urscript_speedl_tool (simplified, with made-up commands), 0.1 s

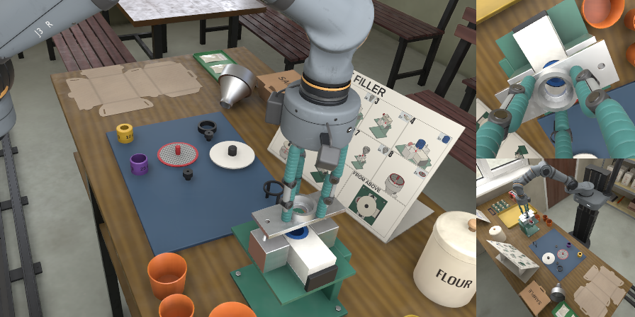R 131 469 509, 1 100 0, -74 0 -67, 49. Base. Camera 710, 4 60 80, 100 -7 0

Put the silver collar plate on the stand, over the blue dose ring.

speedl(in_tool([-0.003, 0.008, 0.043, 0.00, 0.00, 0.00]), a=5)
rq_move(175)
set_base([0.000, 0.000, 0.00])
